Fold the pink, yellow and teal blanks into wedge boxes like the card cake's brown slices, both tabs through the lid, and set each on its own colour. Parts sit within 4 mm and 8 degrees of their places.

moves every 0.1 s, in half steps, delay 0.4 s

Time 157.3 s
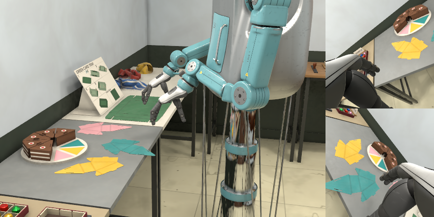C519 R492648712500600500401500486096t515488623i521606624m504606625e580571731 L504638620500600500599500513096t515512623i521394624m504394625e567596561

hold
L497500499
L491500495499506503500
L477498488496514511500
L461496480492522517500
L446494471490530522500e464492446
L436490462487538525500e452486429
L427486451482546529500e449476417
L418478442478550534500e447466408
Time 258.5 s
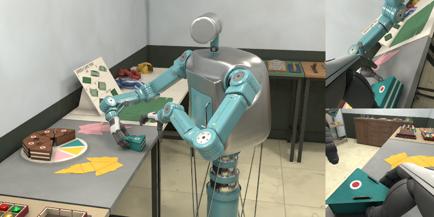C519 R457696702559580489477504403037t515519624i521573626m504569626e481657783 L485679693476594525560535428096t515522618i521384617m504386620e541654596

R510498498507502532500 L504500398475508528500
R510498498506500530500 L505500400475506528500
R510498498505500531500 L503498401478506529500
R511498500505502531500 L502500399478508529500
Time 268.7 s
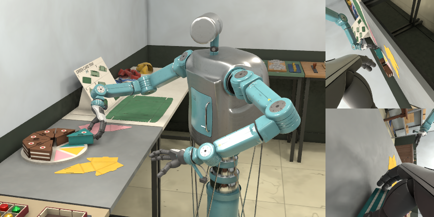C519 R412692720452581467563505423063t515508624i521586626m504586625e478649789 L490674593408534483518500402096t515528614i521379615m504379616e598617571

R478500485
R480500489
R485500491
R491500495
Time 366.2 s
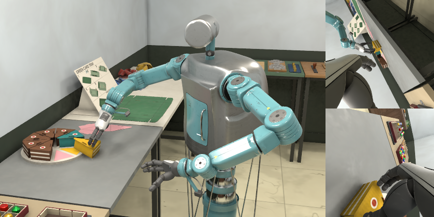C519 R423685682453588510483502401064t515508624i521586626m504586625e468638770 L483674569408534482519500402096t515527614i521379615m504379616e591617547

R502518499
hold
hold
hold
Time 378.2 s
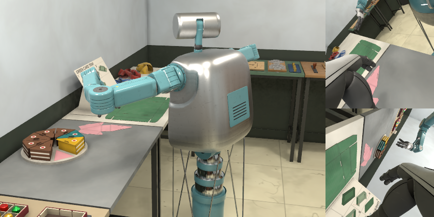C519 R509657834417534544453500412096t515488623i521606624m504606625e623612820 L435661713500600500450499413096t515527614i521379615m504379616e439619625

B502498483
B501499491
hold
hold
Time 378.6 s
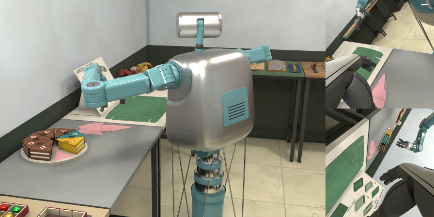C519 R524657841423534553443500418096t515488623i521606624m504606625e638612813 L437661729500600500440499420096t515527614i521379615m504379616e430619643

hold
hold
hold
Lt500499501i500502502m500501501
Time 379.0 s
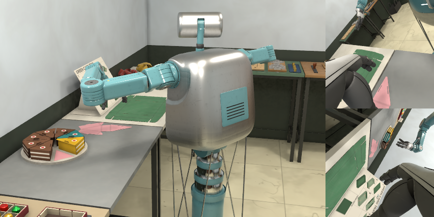C519 R531657844425534557440500420096t515488623i521606624m504606625e642613811 L439661735500600500437500423096t515527614i521379615m504379616e428619648

Lt501495504i500507505m500504503
Lt500490507i500512508m500509507
Lt500487508i500513508m500511508
Lt501489505i500510505m500511506
Lt500493503
Lt500497501
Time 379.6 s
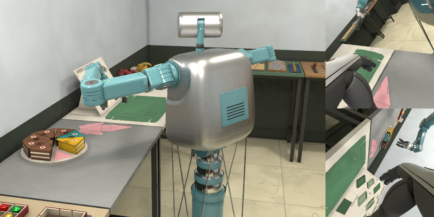C519 R531657843425534557440500420096t515488623i521606624m504606625e642612811 L439661735500600500437500422096t515526615i521381616m504380617e428619648

hold
Lm500501501
hold
hold
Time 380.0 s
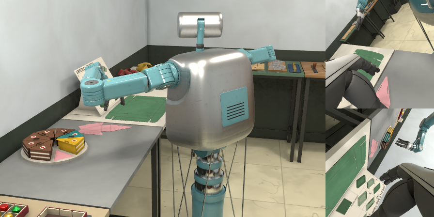C519 R531657843425534557440500420096t515488623i521606624m504606625e642612811 L439661735500600500437500422096t516513623i521396625m504392624e428619648

R500510500 L490502517500502500500
R502524499 L474508546500506500500
R500538500 L461514571501510497500
R501544502 L454518585501510497500
R502546499 L451524589502510499500
R504548498500502500500 L451534589503510501500
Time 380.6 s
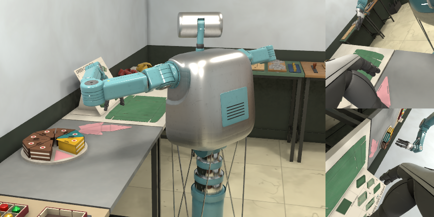C519 R531657843425534557440500420096t515488623i521606624m504606625e642613811 L439661735500600500437500423096t515512623i521397625m504394626e428620650

R502544499 L452544586501510502500
R502540499 L455552583501510502500e508514603
R502528499 L461564571501508502500
L467576556501506502500
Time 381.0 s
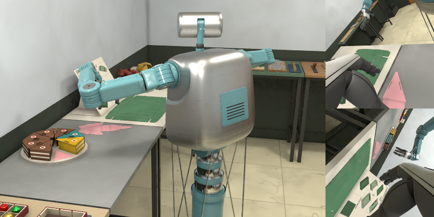C519 R531666843425534557440500420096t515488623i521606624m504606625e641617812 L429665753502600501431502428096t515512623i521397625m504394626e424628669

L479584533501504502500
L490584513
L496562502
L500528500501500502500
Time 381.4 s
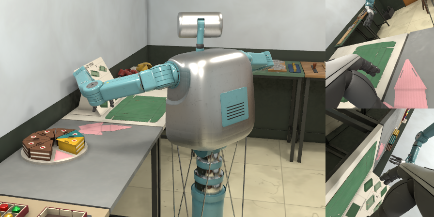C519 R531674843426534557439500421096t515488623i521606624m504606625e639622812 L420674768502600501426502433096t515512623i521397625m504394626e425632691

L500506500
hold
hold
hold
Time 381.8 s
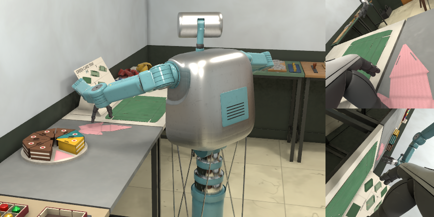C519 R531675843426534557439500421096t515488623i521606624m504606625e639622812 L417691774502600501424502434096t515512623i521397625m504394626e429638700

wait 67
L500520500
L499538498
L499538498
L500524500
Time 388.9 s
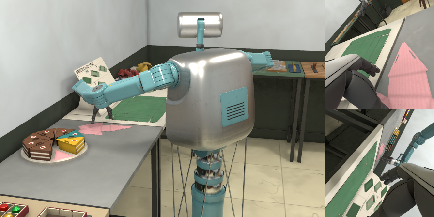C519 R531675843426534557439500421096t515488623i521606624m504606625e639622812 L417693774501600501424501435096t515512623i521396625m504394626e429638700

L501512502
hold
hold
hold
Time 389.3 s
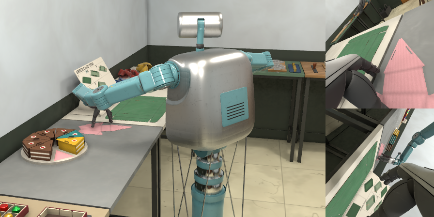C519 R531675843426534557439500421096t515488623i521606624m504606625e639622812 L416698774501600501424501434096t515512623i521396625m504394626e430640701

hold
Lm500499499
hold
L502504499
L518504497t500499500m500499500
L542504491
L562504486
L572504484
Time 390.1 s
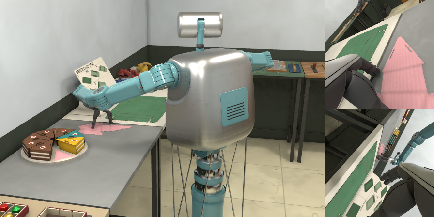C519 R531675843426534557439500421096t515488623i521606624m504606625e639622812 L416700774501600501424502435096t515513623i521396625m504394625e431641701

L576504484t501498500m500501500
L580504483t501497500i500498499
L580504483i500497499
L580506483499502498500t502497501
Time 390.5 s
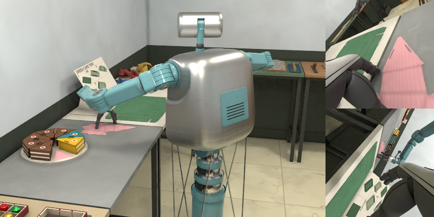C519 R531675843426534557439500421096t515488623i521606624m504606625e639622812 L424700773501600501424501434096t515513622i521396625m504393625e430643695

L579506481499506498500t502496501
L578504479501510497500t503495501i501497499
L577504477501518497500
L578506475499524498500i501500500
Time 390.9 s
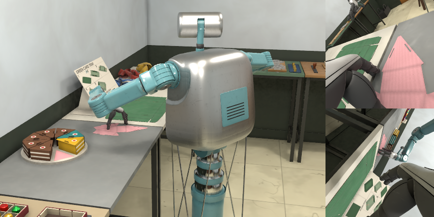C519 R531675843426534557439500421096t515488623i521606624m504606625e639622812 L440700770500600501424501434096t514512622i521397625m504393625e430645687

L578506473498528496500i500502501
L577506471500530496500
L578506468500532496500t502498501m502502501
L577506467498534496500
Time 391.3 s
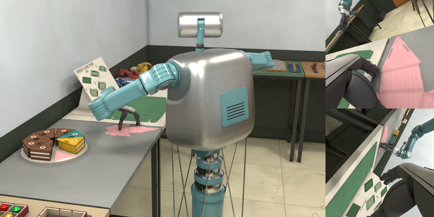C519 R531675843426534557439500421096t515488623i521606624m504606625e639622812 L454700767500600501421500439096t515510622i521393624m504394625e430647684

L576506469499534498500t502498501
L575506467499534498500
L569506468498532501500m501501501
L562506473496528502500
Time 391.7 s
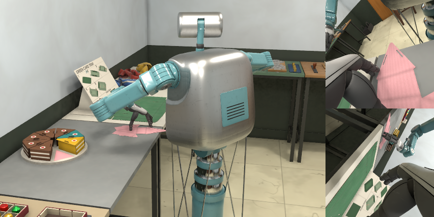C519 R531675843426534557439500421096t515488623i521606624m504606625e639622812 L469700763500600501410501456096t515510622i521394624m503392624e432649685

L540504482498518501500m500500501
Lt500496501i500499500m500499500
hold
hold
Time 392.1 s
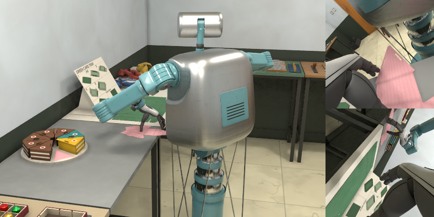C519 R531675843426534557439500421096t515488623i521606624m504606625e639622812 L486700756500600501402501481096t516511622i521395624m504394625e434652689

L502504499
Lt500497500
Lt499497500
L499504498
